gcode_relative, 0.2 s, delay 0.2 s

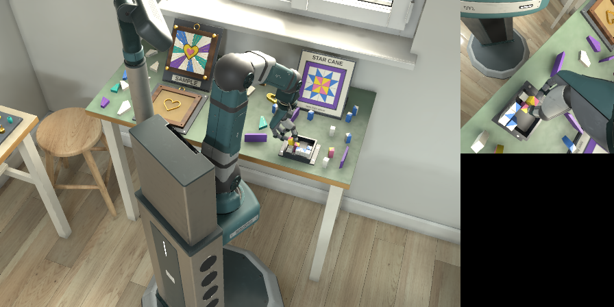R 398 37 835, 29 -53 -80, -39 70 -60, 0, tips 15 35 124, 18 61 109, 5 40 64. Base. Camera -520 -737 2108, 42 51 -75, 76 -64 0

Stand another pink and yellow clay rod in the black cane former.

G91 G1 X5.6 Y-9.1 Z-0.3
